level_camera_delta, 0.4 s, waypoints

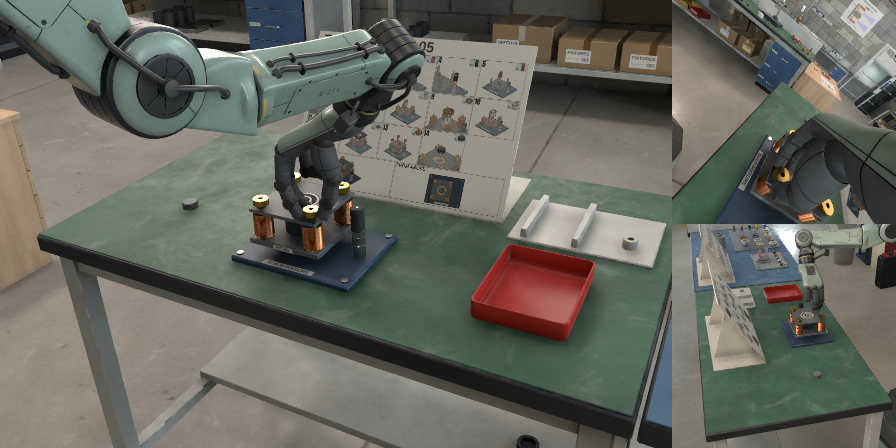R -59 455 904, 0 100 0, -85 0 52, 19, tips 19 38 149, 31 76 150, 8 76 151, -13 48 80. Base. Camera 565, -2 47 88, 100 5 0

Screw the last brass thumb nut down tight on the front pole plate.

R499500498500576500482t505538483i497479492m499479489r500500496 B500500500
